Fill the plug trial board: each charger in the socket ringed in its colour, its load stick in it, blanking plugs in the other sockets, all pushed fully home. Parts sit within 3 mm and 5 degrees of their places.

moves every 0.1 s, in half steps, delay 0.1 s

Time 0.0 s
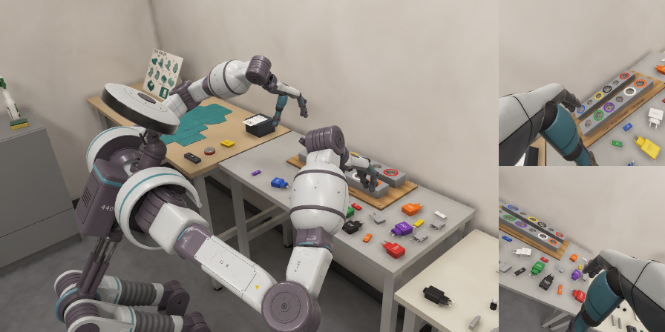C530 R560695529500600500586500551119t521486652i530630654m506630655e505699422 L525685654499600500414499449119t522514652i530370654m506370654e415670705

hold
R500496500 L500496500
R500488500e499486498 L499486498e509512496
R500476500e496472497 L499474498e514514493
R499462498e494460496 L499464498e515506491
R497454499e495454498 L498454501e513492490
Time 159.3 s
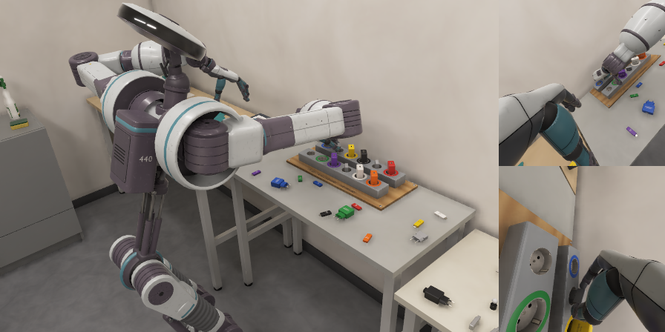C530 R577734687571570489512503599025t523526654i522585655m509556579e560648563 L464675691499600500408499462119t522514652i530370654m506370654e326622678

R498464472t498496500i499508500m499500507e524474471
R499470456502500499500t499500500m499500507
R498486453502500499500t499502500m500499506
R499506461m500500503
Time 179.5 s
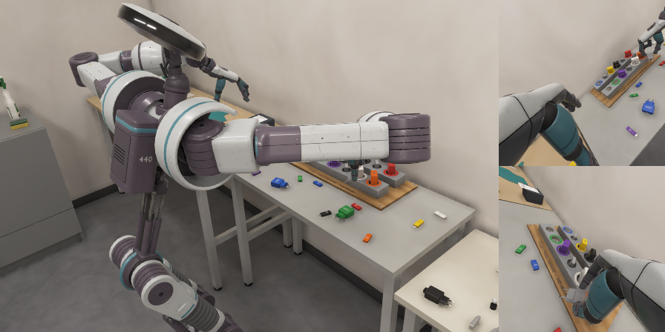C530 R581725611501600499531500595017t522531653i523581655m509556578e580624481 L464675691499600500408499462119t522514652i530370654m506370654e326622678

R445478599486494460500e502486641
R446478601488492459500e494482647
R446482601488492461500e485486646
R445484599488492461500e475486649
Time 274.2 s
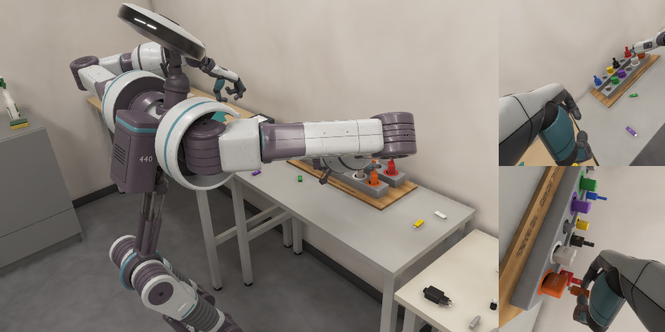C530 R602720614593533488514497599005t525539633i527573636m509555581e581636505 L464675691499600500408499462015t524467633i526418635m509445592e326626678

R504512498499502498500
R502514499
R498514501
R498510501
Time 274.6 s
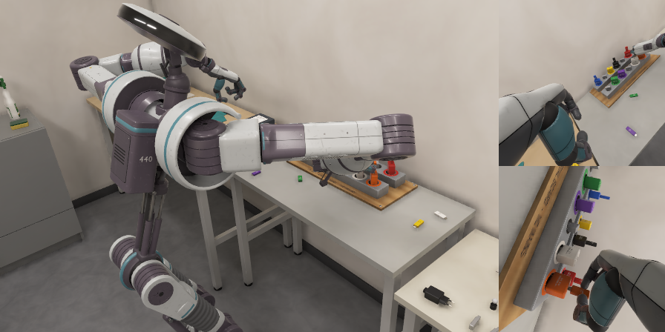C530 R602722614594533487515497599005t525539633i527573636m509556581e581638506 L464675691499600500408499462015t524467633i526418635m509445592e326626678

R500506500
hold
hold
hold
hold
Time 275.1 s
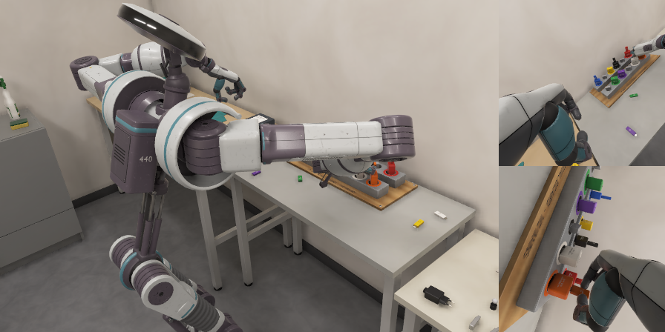C530 R602723614594533487515497599005t525539633i527573636m509556581e581639506 L464675691499600500408499462015t524467633i526418635m509445592e326626678

R500502500t500502499i500498499
Rt501500500i500499500
R500502500t500499500i500501500
hold
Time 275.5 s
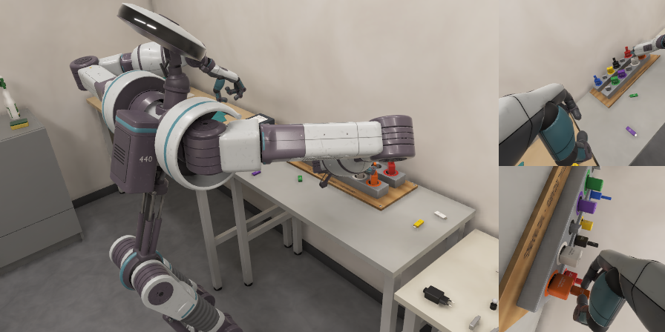C530 R602723614594533487515497599006t525538633i527573636m509556581e581639506 L464675691499600500408499462015t524467633i526418635m509445592e326626678

Rt500499500i500501500
R500498500t500498500i500501500
R499488498t500494501i499506500m500500501
R500472496498500501500t500493500i499510499m500499506e502478490
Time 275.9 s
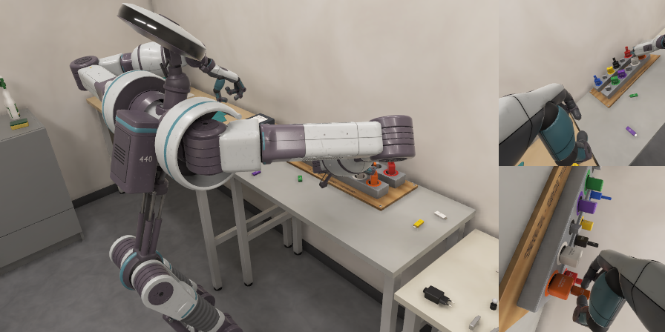C530 R602723614594533487515497599010t525535633i527575636m509555581e581639506 L464675691499600500408499462015t524467633i526418635m509445592e326626678

R500458482496500502500t500496500i499508499m500500507e503464479
R502454471494500501500t500500499m500500507e503460468
R500478467t500503500m500500506
R501502473i500499500m500499505
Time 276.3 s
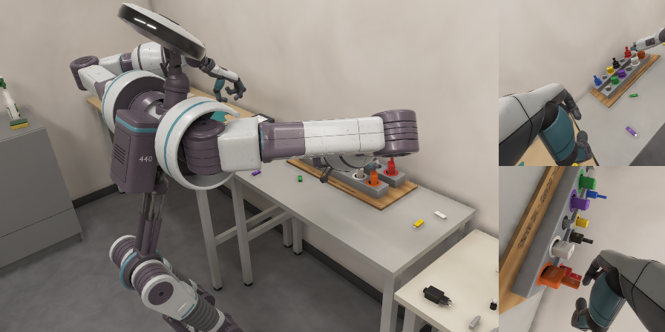C530 R602715610593533486515500599017t525532633i526583635m509555589e581633502 L464675691499600500408499462015t524467633i526418635m509445592e326626678

R499524485498500501500t500501500
R503522496e499526494
R504520503e498534492
R500522500e498536492
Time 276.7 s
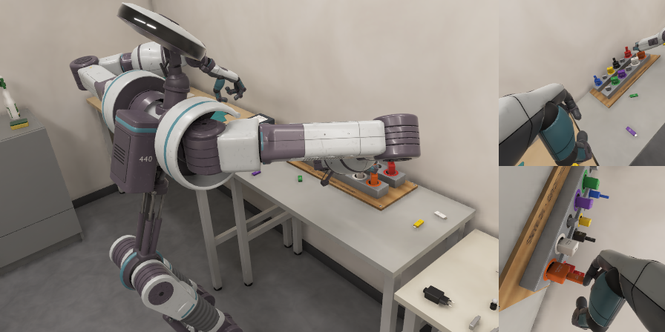C530 R602718608593533486515500599014t524533633i526582635m509554593e581635498 L464675691499600500408499462015t524467633i526418635m509445592e326626678

R501522497i500501500e498524496
hold
Ri500501501
hold
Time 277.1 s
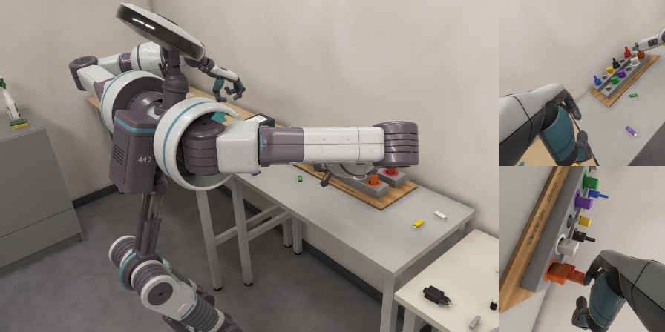C530 R602719607593533486515499599015t524533633i526583634m509554593e581639496 L464675690499600500408500462015t524467633i526418635m509445592e326626678

hold
hold
R500506500
R497490504495500503500i500501502
R484466512495496509500
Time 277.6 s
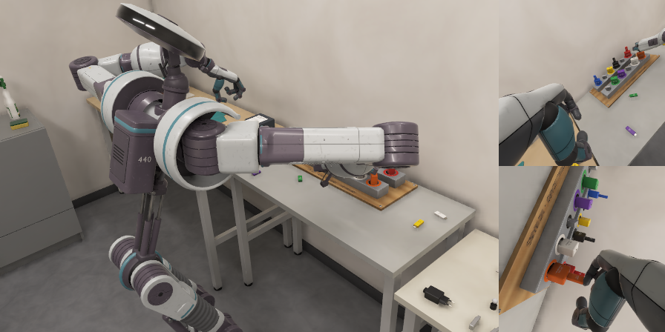C530 R602718607593534486515499599015t524533633i526583635m509554593e581639496 L464675690499600500408499462015t524467633i526418635m509445592e326626678

R465442521500492518500e501454488
R436440532503488530500i500499499e502448490
R414458543503484540500e500458496
R404486549502480547500e500470504
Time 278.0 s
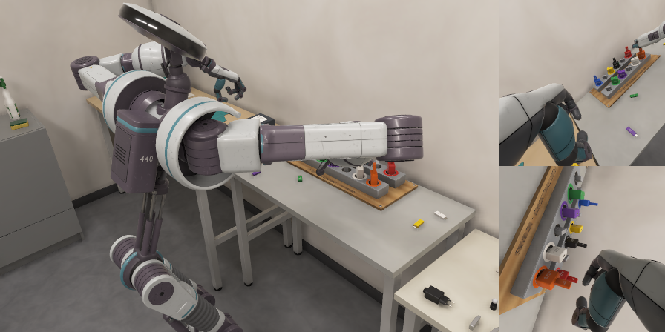C530 R593709612588547492508501600015t524533633i526583636m509554593e581630494 L464675691499600500408499462015t524467633i526418635m509445592e326626678

R406500555501480550500
R406516553500480551500
R406520553500480551500e499492522
R406526553497478550500e499490531
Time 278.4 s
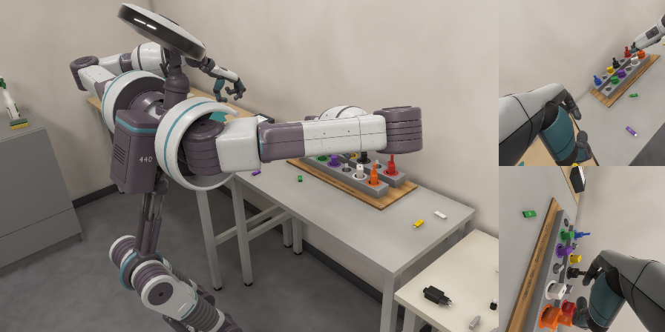C530 R575711622571570502496501600015t524533633i526583635m509554593e581628496 L464675691499600500408499462015t524467633i526418635m509445592e326626678

R406530553496478548500e499492540
R409534551494480549500e498496547
R410536553492480550500e497496554
R413538554490480549500e494494567
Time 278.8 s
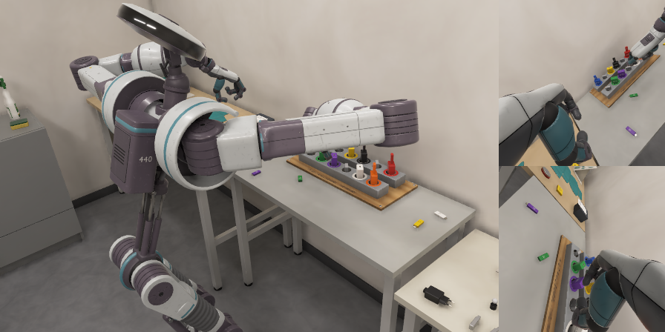C530 R555717632544589507481501598015t524533633i526583635m509554593e581626504 L464675691499600500408499462015t524467633i526418635m509445592e326626678

R413544554489480547500e490492578
R413544554488480545500e486500584
R411544555486482546500e485540577
R411548555484482545500e483576572
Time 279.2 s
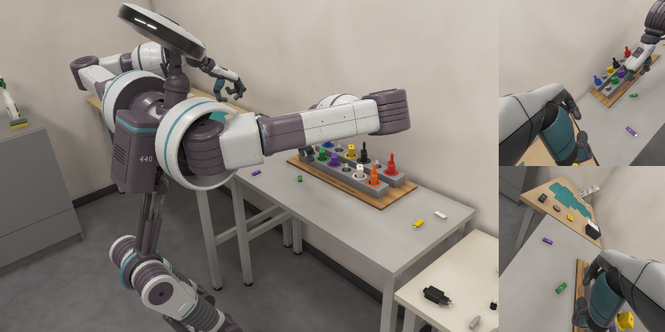C530 R536725642514599503468501595015t524533633i526583635m509554593e579625520 L464675691499600500408499462015t524467633i526418635m509445592e326626678

R413550554484482545500
R414546556483480543500
R410550553480480542500
R408550554479480541500e447620585
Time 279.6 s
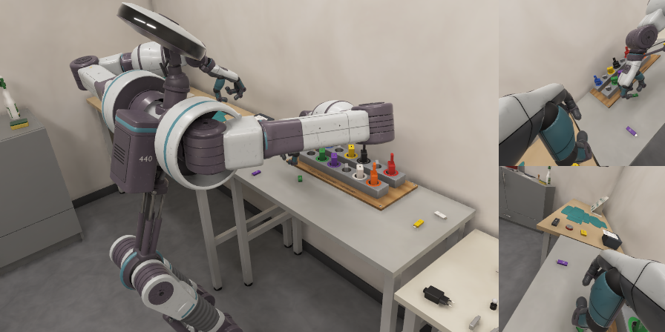C530 R517735653484598491455501589015t524533633i526583635m509554593e574642534 L464675691499600500408499462015t524467633i526418635m509445592e326626678

R410550553479482541500e434610590
R415550551479484536500e425598590
R426546546480486532500e421582586
R440542537482488524500e427564576
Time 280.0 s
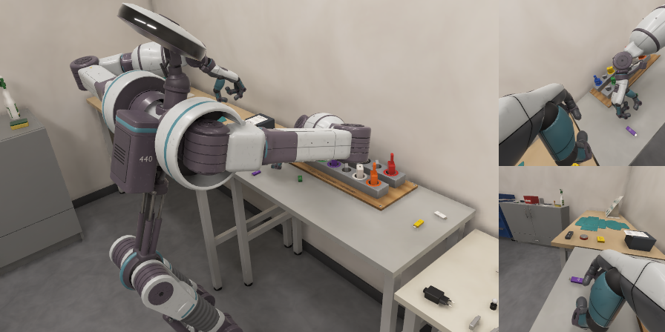C530 R498744663461588473443500583015t524533633i526583635m509554593e562665552 L464675691499600500408499462015t524467633i526418635m509445592e326626678

R454536528486490518500e439548559
R469524519492494511500e459530539
R482518508496496506500e473520522
R495508503e488508508
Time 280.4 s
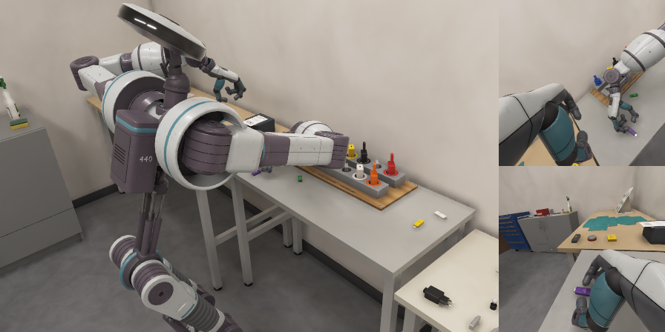C530 R487750668452578461437500578015t524533633i526583635m509554593e549676565 L464675691499600500408499462015t524467633i526418635m509445592e326626678

R497504499e496502502
hold
hold
hold
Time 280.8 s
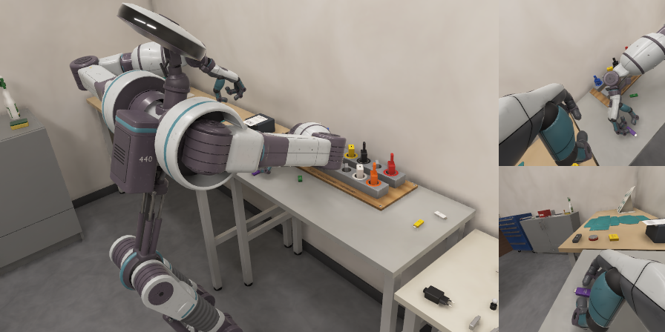C530 R486751669451578460437500578015t524533633i526583635m509554593e548677566 L464675691499600500408499462015t524467633i526418635m509445592e326626678

R496502506498500501500
R492506511
R490516511
R494526507500502500500
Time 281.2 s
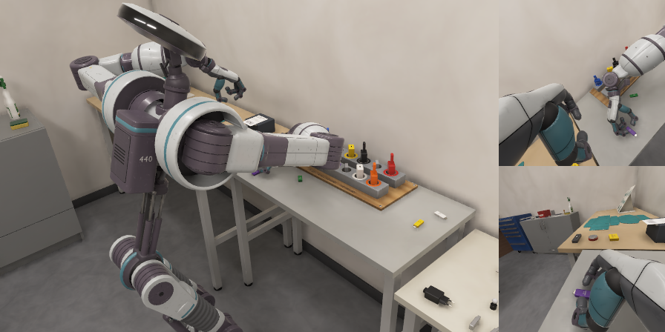C530 R485752670451577460437500578015t524533633i526583635m509554593e546677567 L464675691499600500408499462015t524467633i526418635m509445592e326626678

R497524504
R500518500
R500508500
hold
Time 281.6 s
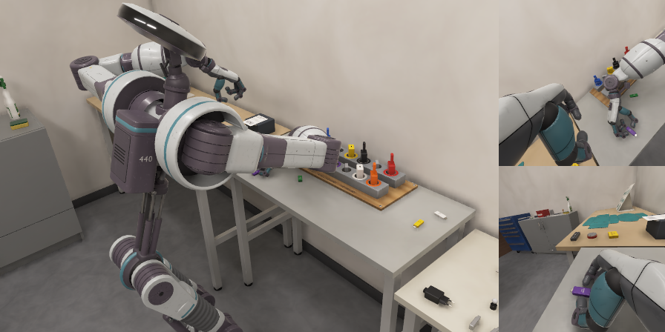C530 R485756671450577460437500578015t525533633i526582635m509554593e544680568 L464675691499600500408499462015t524467633i526418635m509445592e326626678

hold
Rt499501500
hold
Rt499503500i500497500
R500502500t499505500i500495500
hold
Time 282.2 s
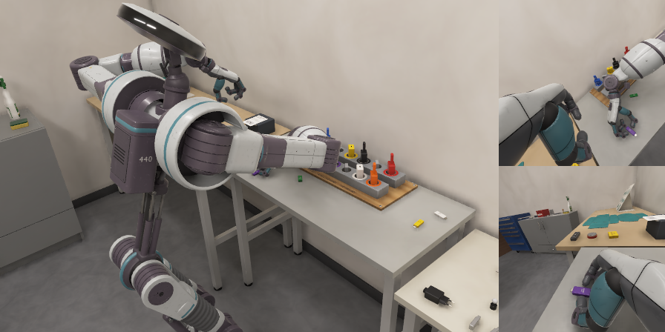C530 R485756671450577460437500578011t525535633i526580635m509554593e544680568 L464675691499600500408499462015t524467633i526418635m509445592e326626678

Ri501496500
Ri501496500
Ri501496501
Rt499502501i500496501
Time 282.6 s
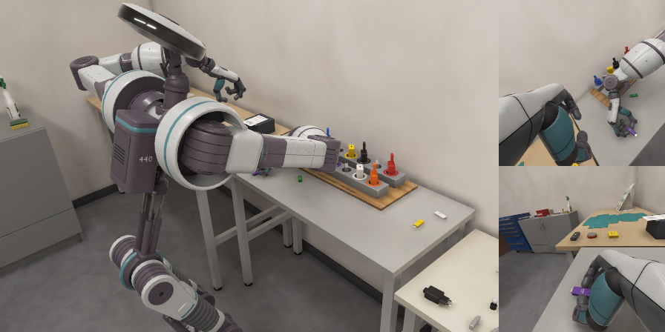C530 R485756671450577460438500578006t525538633i527575635m509554593e544680568 L464675691499600500408499462015t524467633i526418635m509445592e326626678

Rt499499501i499500500
Rt499501499i500498498m500500499
Rt500504498i501496497m500500496
Rt500506498i501494497
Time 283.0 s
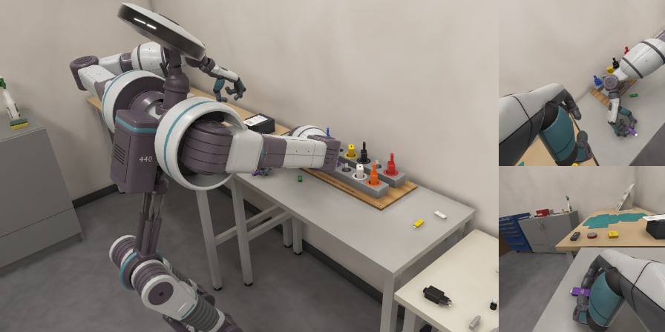C530 R485756671451577460437500578005t525539632i527574635m509554591e544680568 L464675691499600500408499462015t524467633i526418635m509445592e326626678

Rm500500496
Rt500507498i501494498m500500496
Rm500500496
Rm500500496
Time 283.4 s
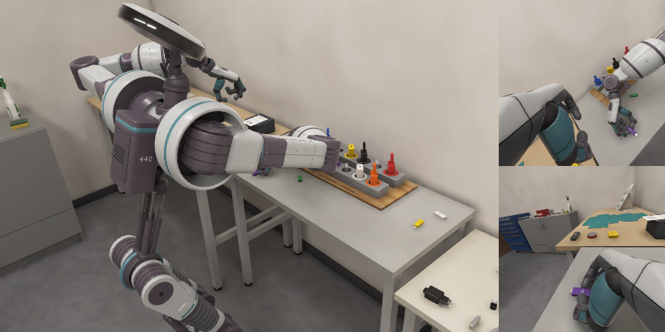C530 R485756671450577460438500578004t525540632i527573635m509554587e544680568 L464675691499600500408499462015t524467633i526418635m509445592e326626678

R500500500i501493497m500500496
R502494499502500499500
R505486497503502496500m500500496
R520472495507506490500t500504499i501495498e536468479
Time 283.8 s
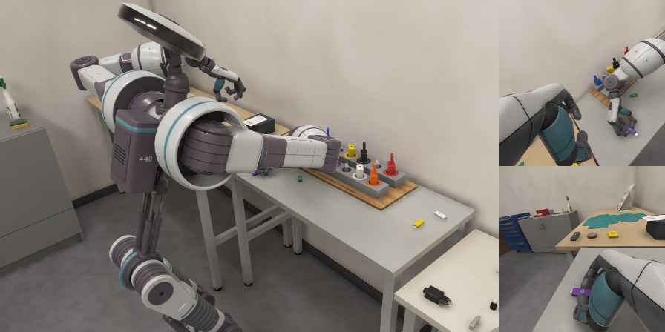C530 R485756671451578461438500578004t525540633i527573635m509554582e544680568 L464675691499600500408499462015t524467633i526418635m509445592e326626678

R536462492510510484500t500502500i501497499m500501498e556450463
R564450486519518474500t500503499e579424439
R581444480525526464500t500503499
R597440477527530454500m500500501
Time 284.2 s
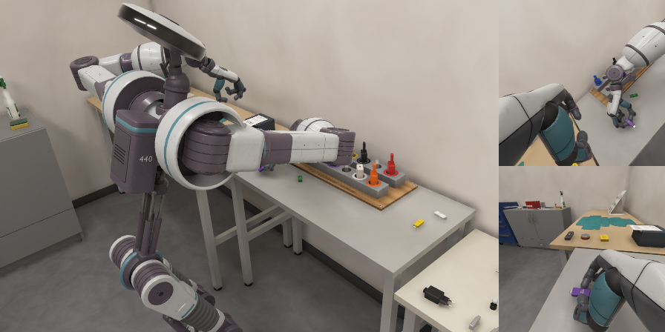C530 R497747669462589476448501585005t524540633i527573636m509555580e560665556 L464675691499600500408499462015t524467633i526418635m509445592e326626678

R596446473526530452500t500504499i500496498
R585454478522526457500i500495497m500501500e548348460
R569462483518522463500t501505498i501494497m500501499e524354485
R562470486514520465500t501506498e509372496
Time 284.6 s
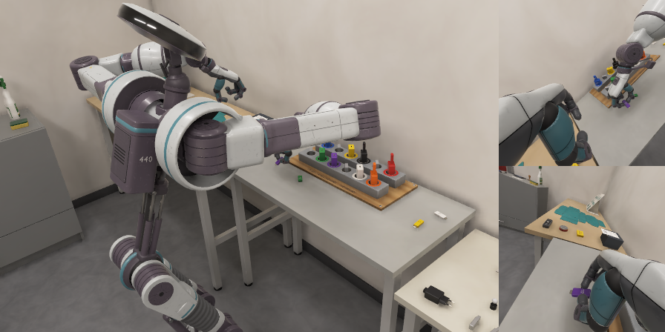C530 R514738665485599494463500593005t524539633i527573635m509556580e569643548 L464675690499600500408499462015t524467633i526418635m509445592e326626678

R561474485511520466500t501507497i501493497m500500499
R559474485509518467500
R562474486508518465500e518514458
R573472486509522458500e521538450
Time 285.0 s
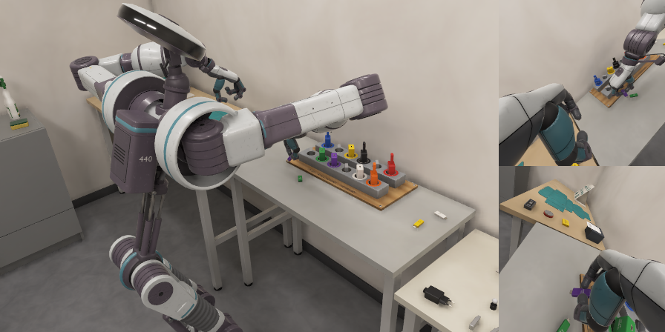C530 R529732663511599503477499597004t524540633i527573636m509556579e572625543 L464675691499600500408499462015t524467633i526418635m509445592e326626678

R587470483509528449500
R598464483509530443500
R600466482505532440500
R596470484501530442500e493490519
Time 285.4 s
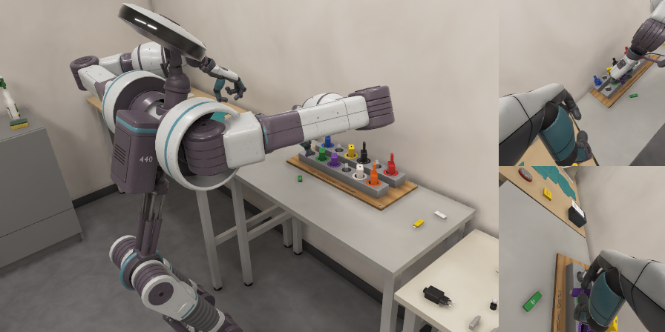C530 R549725659546589504496498600004t524540633i527573636m509556579e575629537 L464675691499600500408499462015t524467633i526418635m509445592e326626678

R591474486501528445500e487486533
R579482490498524453500e485490538
R564492490497520460500e485498538
R547502491495516471500
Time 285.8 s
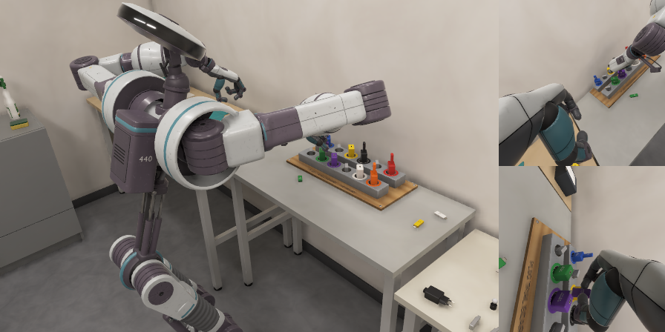C530 R564720657569572496510496599004t524540633i527573636m509556579e573627541 L464675691499600500408499462015t524467633i526418635m509445592e326626678

R529506495495510480500
R516506497
R504506498498502496500t501506498
Rt501504499i501495498
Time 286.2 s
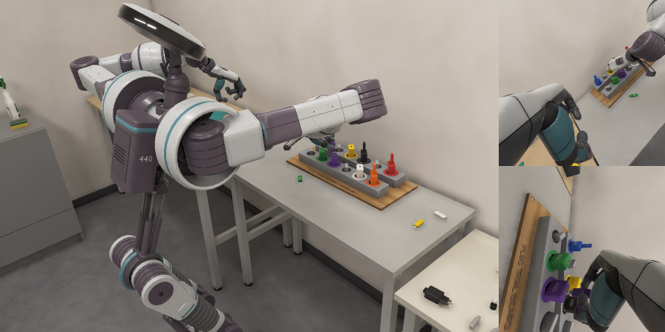C530 R570721656576564490515497599004t524540633i527573636m509556579e571628545 L464675691499600500408499462015t524467633i526418635m509445592e326626678

Rt501503499i501496498m500500501
R500500500499500498500
Rt501503499m500499502
hold
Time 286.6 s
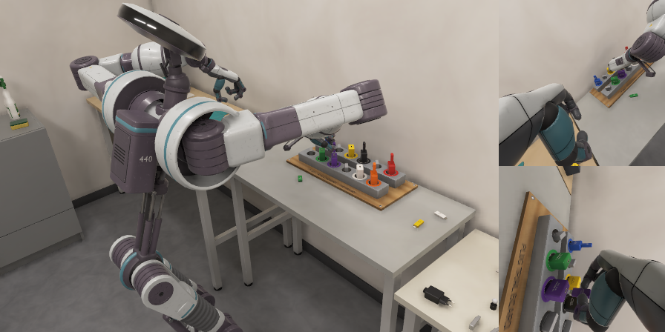C530 R570721655577563490516497599005t525540633i527573636m509556580e571628545 L464675691499600500408499462015t524467633i526418635m509445592e326626678

hold
R499502498503500501500
R497506499504500500500
R497512499
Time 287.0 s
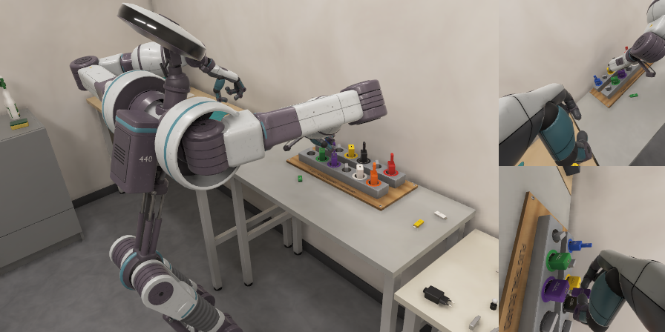C530 R570721655577563490516496599004t525540633i527573636m509555581e571628545 L464675691499600500408499462015t524467633i526418635m509445592e326626678

R498516501502500499500
R501516502
R500514500
hold
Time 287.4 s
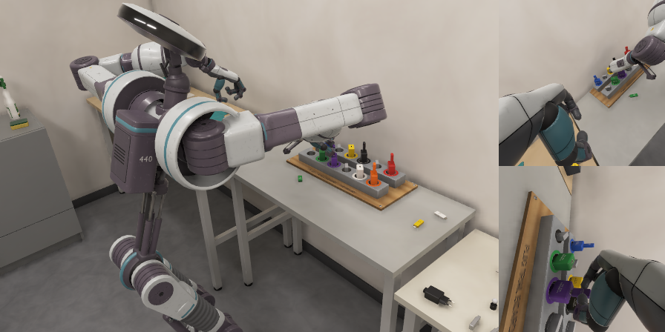C530 R570724656577563491516495599004t525539633i527573636m509555581e571631545 L464675691499600500408499462015t524467633i526418635m509445592e326626678

hold
hold
hold
hold
R500502500t500502499i500498499
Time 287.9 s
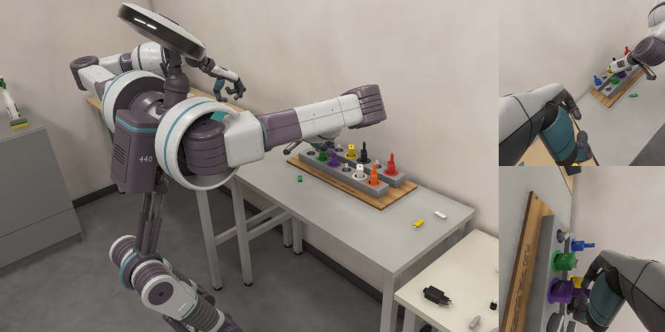C530 R570724655577563491516495599004t525539633i527573636m509555581e571632545 L464675691499600500408499462015t524467633i526418635m509445592e326626678

Rt501500500i500499500
R500504500t500499500i500501500
hold
Rt500499500i500501500
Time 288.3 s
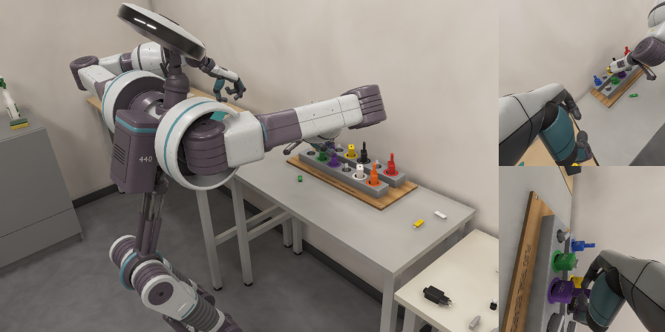C530 R570725655577563491516495599006t525538633i527574636m509555581e571632545 L464675691499600500408499462015t524467633i526418635m509445592e326626678

R503496501t500498500i500502500
R502486499t500494500i499506500m500500501
R500472496497500499500t500493500i499508499m500499506e501474497
R499458485494500501500t500496500m500500507e503458492
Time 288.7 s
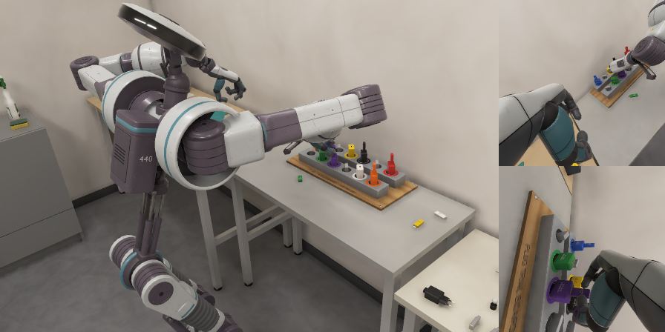C530 R570722655577563491516495599013t525533633i526580636m509554583e571630545 L464675691499600500408499462015t524467633i526418635m509445592e326626678

R499452474490500502500t499500500m500500508
R499472470490500502500m500500506
R501498473
R501520484m500500503
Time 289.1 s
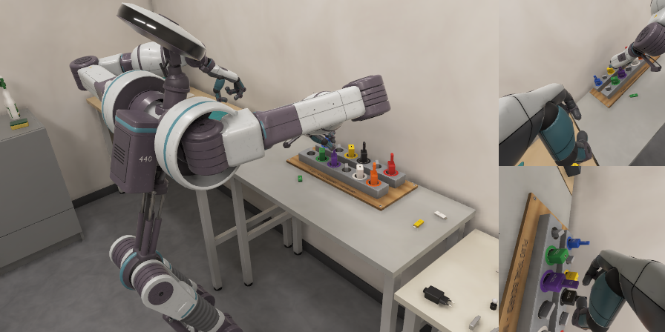C530 R570716650577563488515500599015t524533633i526583635m509554591e572624542 L464675691499600500408499462015t524467633i526418635m509445592e326626678

R502524495498502501500
R501522502
R500524500
R500524500i499502502
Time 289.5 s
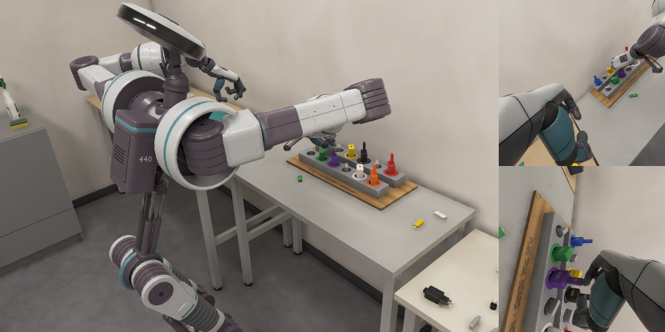C530 R570719649576563487516500599014t524533633i526581633m509554593e573626541 L464675691499600500408499462015t524467633i526418635m509445592e326626678

R502522499i499502503
Ri499502504
Ri499503504
hold
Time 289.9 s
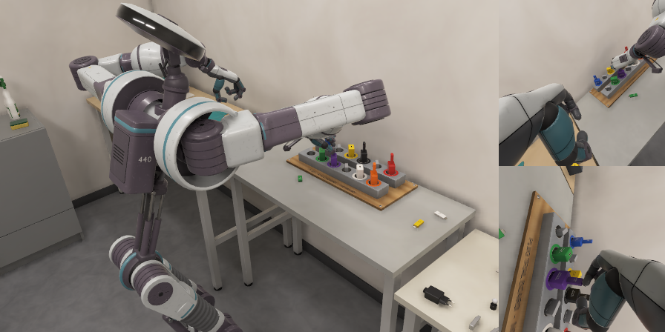C530 R570719649576564488516499599014t524534633i526581633m509554593e573627541 L464675690499600500408499462015t524467633i526418635m509445592e326626678

Ri499504504
Ri499504505
Ri499504505
Ri499505505
R504516498e497496508
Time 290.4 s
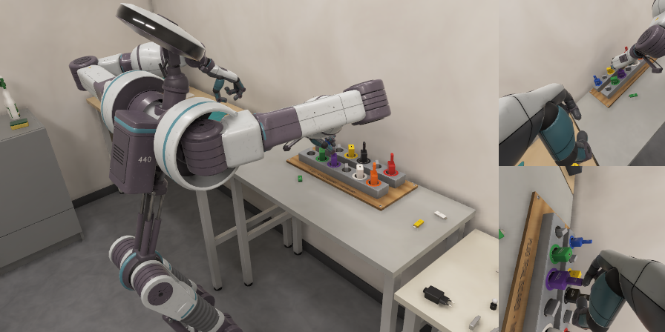C530 R570719649576564488516499599014t524534633i526581635m509554593e573627541 L464675690499600500408499462015t524467633i526418635m509445592e326626678

R502506499e498490505
R498488501496504506500e499484503
R493468503500512513500e498480501
R485456505504524522500i500501500
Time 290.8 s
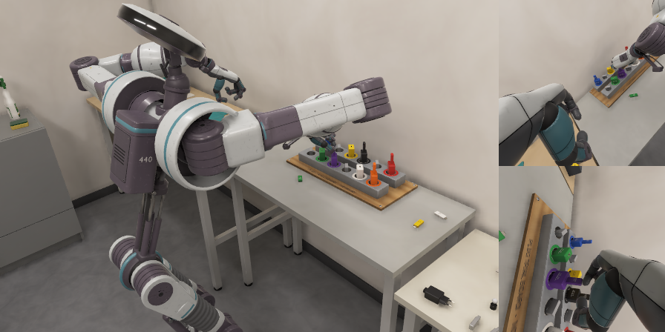C530 R569716649573567485519501598016t524534633i525586639m509554593e573624541 L464675691499600500408499462015t524467633i526418635m509445592e326626678

R473464504508532532500i500498497
R466490503513538538500i500497497
R466508503517542541500e502534499
R468520502520542539500i500499499e502542495
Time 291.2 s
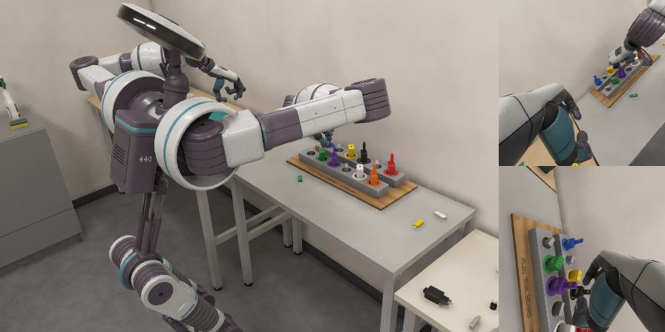C530 R563713649553582477540500592016t524533633i525584636m509554593e573625540 L464675691499600500408499462015t524467633i526418635m509445592e326626678

R468528502522542538500e505550487
R467534500526542536500e506560480
R466538498530542535500e506566475
R463540497532542531500e504568471
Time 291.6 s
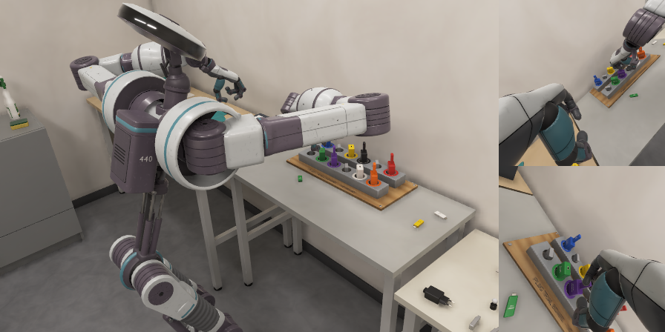C530 R554720650519597483568500574015t524534633i526583635m509554593e574638537 L464675691499600500408499462015t524467633i526418635m509445592e326626678

R463546497534542530500e503574468
R463550495537542527500e499578465
R463550495538540524500
R462550494541540521500
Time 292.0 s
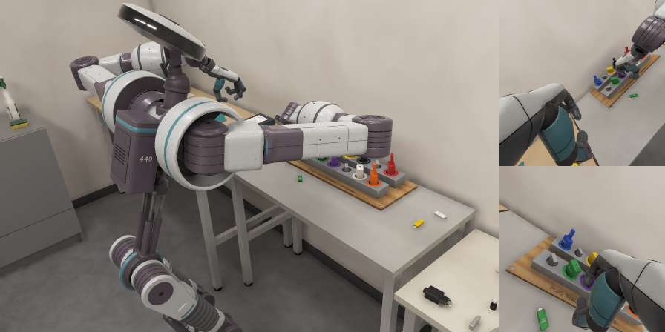C530 R546728650499600502584499554015t524534633i526583635m509554593e574649532 L464675691499600500408499462015t524467633i526418635m509445592e326626678

R462552494542542518500
R460554494543542515500e479596470
R458556495544542513500e472596473
R458556495544538508500e466598479
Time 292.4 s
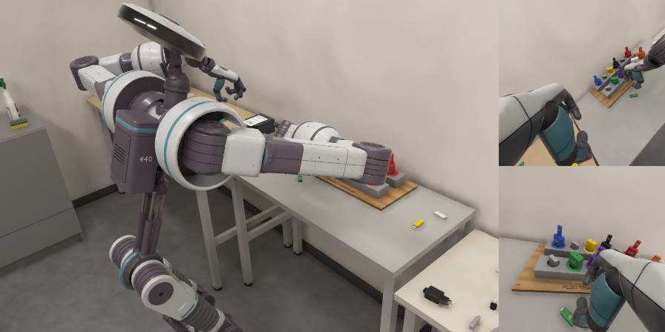C530 R537739650491593536597500524015t524534633i526583635m509554593e570672524 L464675691499600500408499462015t524467633i526418635m509445592e326626678

R461554496542536505500e460596486
R465550496534532502500
R470542497529526500500
R479534499522518499500
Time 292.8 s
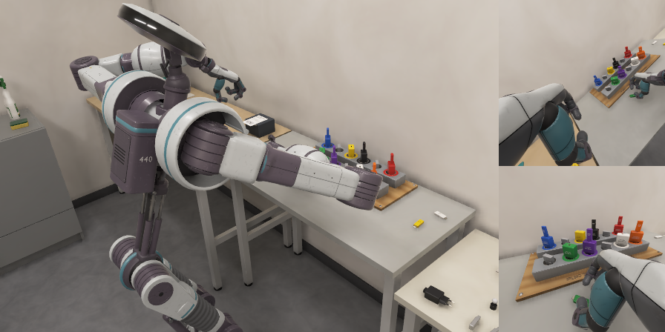C530 R530747651499581559600500501015t524533633i526583635m509554593e563689522 L464675691499600500408499462015t524467633i526418635m509445592e326626678

R487528500513510499500
R494518501505506497500
hold
hold
